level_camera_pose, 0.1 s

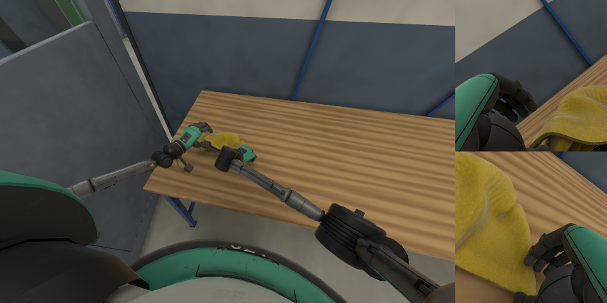R 52 561 373, 7 99 8, 59 -11 80, 34, tips 15 23 124, 21 71 125, 4 72 125, -12 72 122, -28 74 109. L -98 503 470, 44 68 58, -41 73 -55, 44, tips 15 -17 124, 21 -76 125, 4 -77 125, -12 -77 122, -28 -79 109. Base. Head 12 50. Camera 585, -1 79 61, 100 1 0
R513640343507599508559489580034t500500500i500500500m500500500r500500500l500500500 L476626367544568558459573445044t500500500i500500500m500500500r500500500l500500500 B500500500 E500500

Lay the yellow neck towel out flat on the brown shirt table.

R513641343l500501500 L477626369544568558459573445044t500499500l500499500
